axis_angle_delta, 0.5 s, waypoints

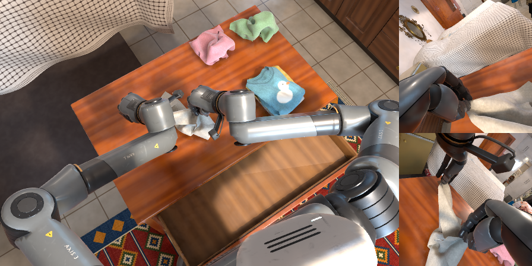R 506 -125 934, 7 2 -100, 94 32 8, 0, tips 14 52 119, 24 52 123, 6 57 125, -13 50 121. L 601 33 920, 7 2 -100, -91 -40 -7, 0, tips 17 -47 120, 24 -58 124, 6 -57 123, -13 -53 121. Base. Camera 143 74 1834, 32 -17 -93, -50 -87 -1

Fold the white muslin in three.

right position: 3.8 0.0 2.8; rotation: 0.21 -0.79 -0.57 3.0; thumb: 0.7 1.9 -1.0; index: -0.1 -1.2 -0.6; middle: 0.0 -1.1 -0.6; ring: 0.0 0.0 0.0
left position: 2.1 0.9 3.2; rotation: 0.31 -0.72 -0.63 3.0; thumb: 0.4 -2.1 -1.1; index: -0.1 1.8 -0.8; middle: 0.0 0.7 -0.3; ring: 0.0 0.0 0.0
